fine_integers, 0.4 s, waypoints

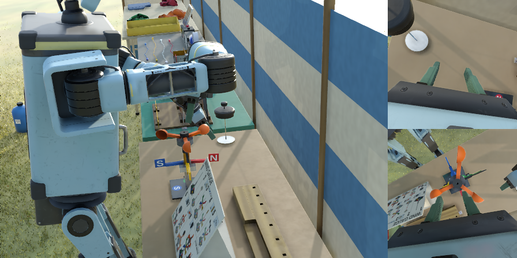R 338 82 1009, -20 8 -98, 38 93 0, 46. L 476 308 823, 49 -10 -87, -17 -98 2, 60. Base. Camera -43 -1413 1644, 23 88 -41, 96 -28 -7
33756,8153,100868,-5608,-28684,-644,4626,47628,30754,82349,29670,-2494,7857,5961,0,0,0

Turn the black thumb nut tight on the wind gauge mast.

34427,6878,101969,-9399,-26920,-1600,8729,47637,30763,82331,29672,-2492,7857,5961,2,-20,0
